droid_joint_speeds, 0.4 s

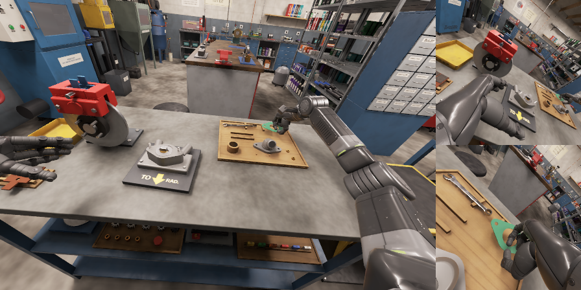R joints 76 63 -41 58 64 -64 2, 626 -605 37, 6 -2 -100, 97 -25 6, 1, tips 18 34 107, 20 55 108, 6 44 63, -10 41 57, -21 41 52. L joints 52 33 -5 114 76 -78 67, 533 135 184, -4 -93 -37, -100 1 9, 96, tips 15 12 123, 21 -106 124, 4 -106 125, -13 -107 122, -28 -104 102. Torso joints 151. Base. Head -26 28. Camera 186 -41 438, 68 -38 -62, -42 -90 9

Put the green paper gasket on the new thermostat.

[-0.02, 0.02, 0.00, 0.12, -0.02, -0.03, 0.10, 1.00, 0.000, 0.000, 0.000, 0.000, 0.000, 0.000, 0.000, 0.000, 0.000, 0.000, 0.004, -0.002, 0.000, 0.000, 0.000, 0.00, 0.00, 0.00, 0.00, 0.00, 0.00, 0.00, 0.00, 0.000, 0.000, 0.000, 0.000, 0.000, 0.000, 0.000, 0.000, 0.000, 0.000, 0.000, 0.000, 0.000, 0.000, 0.000, 0.000, 0.000, 0.000, 0.000, 0.00, 0.00]
